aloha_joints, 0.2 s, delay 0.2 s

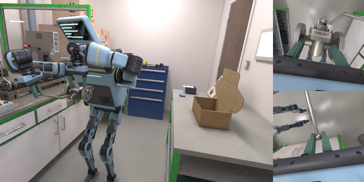R joints 126 30 -78 89 109 -101 -25, 511 -117 196, -18 17 -97, 98 -1 -18, 17. L joints 140 25 -82 105 113 -101 83, 427 75 245, -1 1 -100, 0 -100 -1, 73. Torso joints 365. Base. Camera 1191 611 485, -93 -24 -26, -27 96 6
[2.449, 0.443, -1.439, 1.839, 1.969, -1.758, 1.452, 0.67, 2.199, 0.526, -1.353, 1.548, 1.904, -1.771, -0.445, 0.15, 0.365, 0.000, 0.000, 0.000]

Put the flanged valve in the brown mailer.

[2.460, 0.446, -1.425, 1.838, 1.977, -1.760, 1.456, 1.00, 2.196, 0.532, -1.354, 1.558, 1.901, -1.769, -0.444, 0.07, 0.366, 0.000, 0.003, 0.066]
